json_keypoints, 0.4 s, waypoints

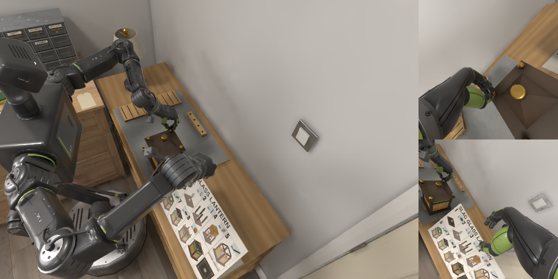R 522 -262 432, 0 1 -100, 65 76 1, 41, tips 15 19 124, 24 75 126, 6 75 125, -10 41 66, -22 39 59. L 466 134 214, 1 1 -100, -100 -10 -1, 0, tips 15 -42 123, 24 -56 125, 6 -54 125, -10 -41 60, -21 -40 54. Base. Camera 443 -654 1130, 17 60 -78, 98 -17 8
{"right": {"points": [522.5, -263.0, 552.4, 502.5, -285.1, 432.3, 542.0, -238.7, 432.6], "thumb": [15.0, 18.7, 124.3], "index": [24.1, 74.7, 125.6], "middle": [6.2, 74.8, 125.1], "ring": [-9.8, 40.7, 65.5], "little": [-21.7, 39.2, 59.2]}, "left": {"points": [465.3, 132.6, 334.4, 456.1, 133.1, 214.3, 476.0, 135.1, 214.5], "thumb": [15.3, -42.1, 123.1], "index": [23.5, -55.7, 125.1], "middle": [5.8, -54.0, 124.6], "ring": [-10.0, -41.3, 59.9], "little": [-21.3, -40.5, 54.3]}, "base": [0.0, 0.0, 0.000]}

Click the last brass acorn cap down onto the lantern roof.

{"right": {"points": [523.0, -263.1, 552.5, 502.8, -285.3, 432.4, 542.5, -238.5, 432.7], "thumb": [14.5, 18.9, 124.3], "index": [24.2, 75.4, 125.6], "ring": [-9.8, 40.7, 65.6], "little": [-21.1, 39.3, 58.4]}, "left": {"points": [458.1, 138.1, 367.3, 443.5, 138.6, 247.4, 471.4, 141.5, 247.3], "thumb": [15.4, -35.5, 123.0], "index": [24.0, -62.9, 125.1], "middle": [6.6, -61.1, 124.4], "ring": [-10.0, -42.4, 59.3], "little": [-21.1, -40.5, 54.3]}, "base": [-0.1, 0.2, 0.000]}
